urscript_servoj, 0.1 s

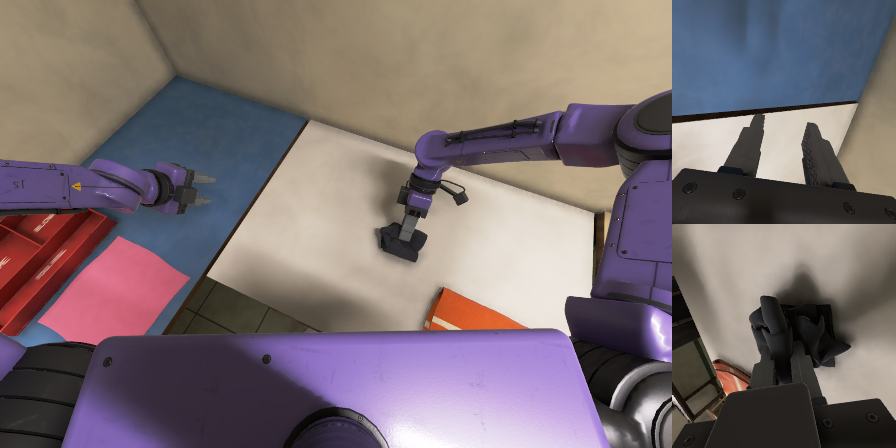R joints 107 32 36 93 -16 -77 -23, 394 -182 828, -54 19 -82, 78 -27 -57, 19. L joints 156 46 -9 128 -135 -8 -14, 474 302 919, 52 -25 -82, 74 -35 57, 42. Torso joints 765. Base. Camera 113 -1 1459, 44 -1 -90, -2 -100 0
servoj([1.8596, 0.5519, 0.6207, 1.6292, -0.2837, -1.3353, -0.3950]) # right
rq_move(204) # right
servoj([2.7160, 0.7950, -0.1499, 2.2415, -2.3498, -0.1396, -0.2525]) # left
rq_move(142) # left
set_torso([0.765])
set_base([0.000, 0.000, 0.0000])

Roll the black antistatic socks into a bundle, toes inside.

servoj([1.9243, 0.5409, 0.5977, 1.6474, -0.2347, -1.3715, -0.3039]) # right
rq_move(162) # right
servoj([2.7161, 0.7958, -0.1504, 2.2416, -2.3503, -0.1398, -0.2528]) # left
set_base([0.000, 0.000, -0.0002])
